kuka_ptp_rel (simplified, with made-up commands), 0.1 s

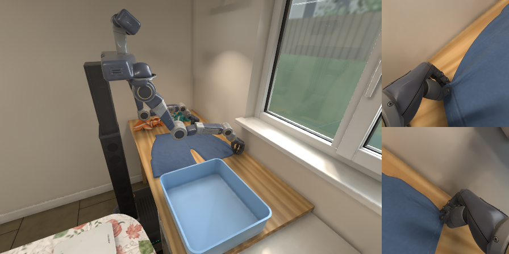R joints 6 36 6 44 5 -44 -14, 650 -265 819, 0 0 -100, 100 0 0, 0, tips 16 35 125, 20 50 125, 4 49 125, -12 47 122, -28 49 109. L joints -3 13 -2 75 -3 -51 6, 542 168 818, 0 0 -100, -100 0 0, 1, tips 16 -36 125, 22 -53 126, 4 -52 126, -13 -47 122, -28 -49 109. Torso joints 693. Base. Camera -58 -1059 1542, 37 81 -46, 91 -42 0

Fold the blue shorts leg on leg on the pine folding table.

R: PTP_REL {A1 -0.09, A2 -1.39, A3 0.04, A4 3.93, A5 0.13, A6 -2.27, A7 0.19}
L: PTP_REL {A1 -0.02, A2 -0.63, A3 -0.01, A4 1.39, A5 -0.17, A6 -0.39, A7 0.03}
L: GRIP(0.0)
